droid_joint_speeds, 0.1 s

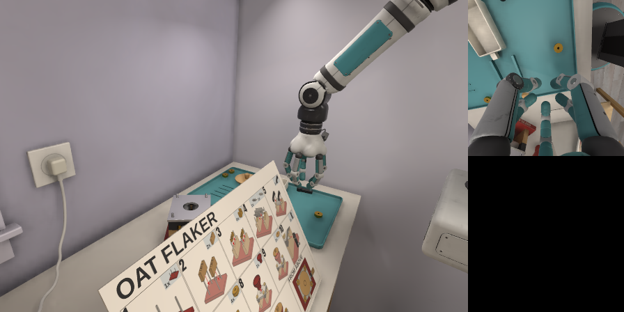R joints -8 15 124 0 41 -116, 477 61 925, -1 -1 -100, -57 82 0, 36, tips 0 -26 147, 25 -8 146, 15 21 147, -15 21 146, -24 -8 146. Torso joints 661. Base. Camera 166 722 1259, 62 -70 -36, -73 -68 4

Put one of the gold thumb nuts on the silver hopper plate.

[0.21, -0.04, 0.21, -0.02, -0.17, -0.58, 0.77, 0.000, 0.000, 0.000, 0.000, 0.000, 0.000, 0.000, 0.000, 0.000, 0.000, 0.000, 0.000, 0.000, 0.000, 0.000, 0.000, 0.000, 0.000, 0.00]
